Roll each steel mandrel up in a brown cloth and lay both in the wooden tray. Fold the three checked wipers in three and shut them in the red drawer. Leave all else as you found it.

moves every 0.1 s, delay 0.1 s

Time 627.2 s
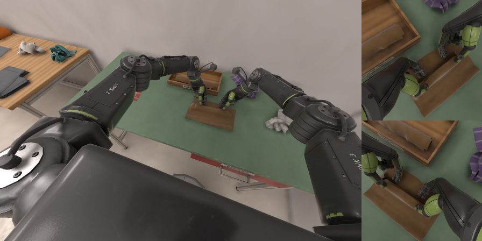C557 R557636357451570449504561579024t515527624i524566625m506566626r490540566l479539560e585567288 L530635365506570429452439436023t515473625i523434626m506434625r490460566l479461560e461563334 E520558

R499498495 L498499495
R499498494 L498498495
R498499494 L498498494
R498499494 L498499494
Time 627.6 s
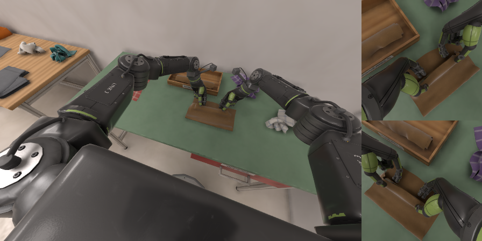C557 R557636356451570449504561579024t515527624i524566625m506566626r490540566l479539560e587567287 L530635364506570429452439436023t515473625i523434626m506434625r490460566l479461560e460562334 E520558

R498499493 L498499494
R497498493 L498499494
R497498493 L498499493
R498499493e502497501 L497499493
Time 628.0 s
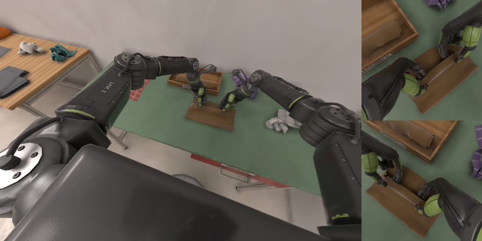C557 R556636354451570449504561579024t515527624i524566625m506566626r490540566l479539560e590567286 L529635362506570429452439436024t515473625i523434626m506434625r490460566l479461560e457562335 E520558

R498499493 L497498493
R498498494 L498498494e499496500
R498498494 L498499494
R498498494 L498499494
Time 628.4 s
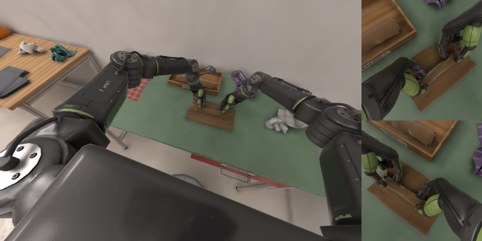C557 R555636352451570449504561579024t515527624i524566625m506566626r490540566l479539560e593565285 L528635360506570429453439436024t515473625i523434626m506434625r490460566l479461560e455560335 E520558

R498499494 L498499494
R498499495 L498498494m501500500
R499499496 L498498495
R499499496 L499499497
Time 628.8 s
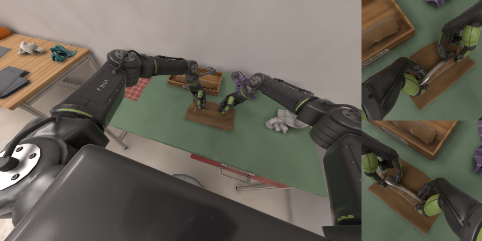C557 R554636350451570449504561579024t515527624i524566625m506566626r490540566l479539560e595565283 L527635358506570429452439436024t515473625i523434626m507433625r490460566l479461560e453559336 E520558

hold
hold
Lm499501500
Rm500500499
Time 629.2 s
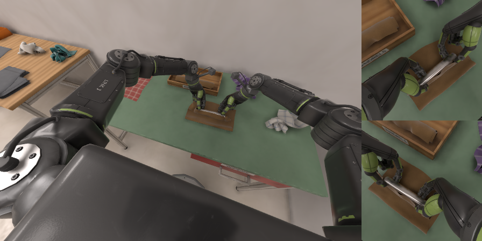C557 R554636349451570449504561579025t515527624i524566625m506566626r490540566l479539560e595565283 L527636358505570429452439436024t515473625i523434626m507433625r490460566l479461560e453559336 E520558

hold
R500499499
hold
hold
